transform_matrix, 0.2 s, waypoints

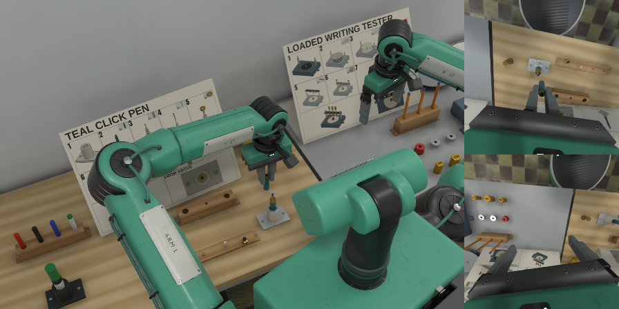R 389 -452 1070, 0 0 -100, 0 100 0, 110. L 454 -132 988, 1 1 -100, 25 97 1, 14. Camera -212 424 2035, 55 -38 -74, -61 -79 -5
right matrix: -1.000 0.000 -0.002 0.389 0.000 1.000 0.001 -0.452 0.002 0.001 -1.000 1.070; gripper: 0.110
left matrix: -0.968 0.250 0.009 0.454 0.250 0.968 0.008 -0.132 -0.007 0.010 -1.000 0.988; gripper: 0.014

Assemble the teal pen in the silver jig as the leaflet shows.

right matrix: -1.000 0.001 -0.001 0.389 0.001 1.000 0.000 -0.451 0.001 0.000 -1.000 1.070
left matrix: -0.968 0.251 0.003 0.442 0.251 0.968 0.009 -0.139 -0.001 0.009 -1.000 0.985; gripper: 0.010
